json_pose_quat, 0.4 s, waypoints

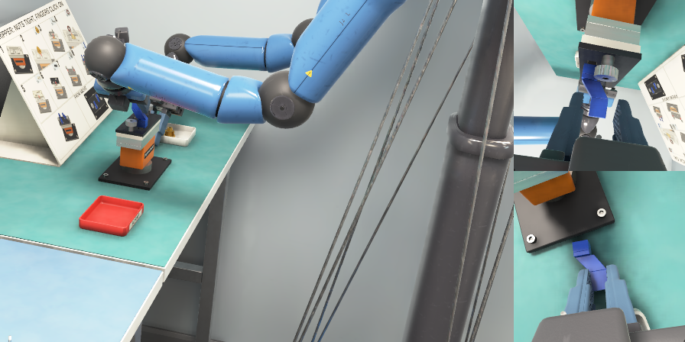R 574 -143 882, 10 56 -82, 98 -18 0, 17. L 560 38 1025, -1 -79 -61, 100 -1 0, 34. Base. Camera 120 1462 1541, 11 -91 -39, -98 -17 12
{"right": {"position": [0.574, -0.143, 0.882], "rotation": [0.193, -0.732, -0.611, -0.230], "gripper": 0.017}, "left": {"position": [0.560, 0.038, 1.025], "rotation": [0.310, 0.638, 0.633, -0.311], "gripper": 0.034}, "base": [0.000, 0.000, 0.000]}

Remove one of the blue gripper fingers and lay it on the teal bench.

{"right": {"gripper": 0.000}, "left": {"position": [0.560, 0.035, 1.023], "rotation": [0.313, 0.633, 0.638, -0.308]}}
